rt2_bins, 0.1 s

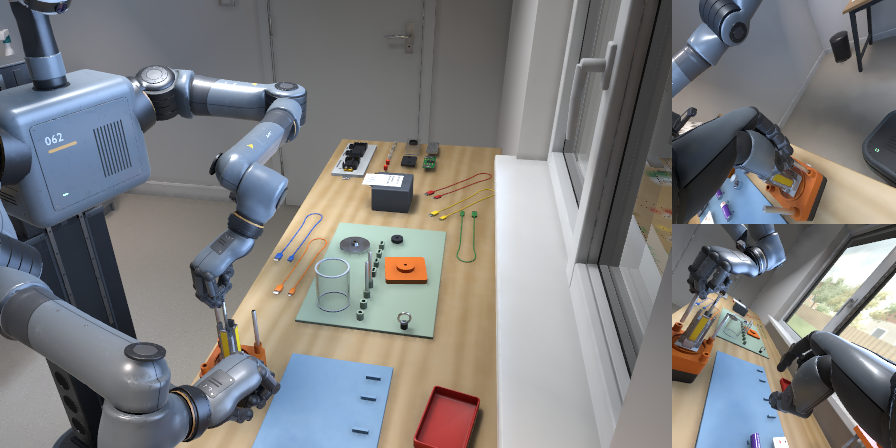R 694 -183 178, 4 49 -87, 8 86 50, 18, tips 17 23 123, 26 70 125, 6 44 75, -13 40 67. L 472 -35 177, -5 -2 -100, 25 97 -3, 0, tips 17 -42 123, 24 -56 124, 6 -50 124, -13 -41 60. Base. Camera 1133 -595 797, -50 71 -49, 83 56 -3

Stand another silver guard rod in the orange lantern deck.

0 128 128 128 128 128 128 208 128 128 128 128 128 128 128 128 128 128 128 128 128 128 126 129 129 128 255 128 128 128 128 128 128 128 128 128 128 128 128 128 128 128
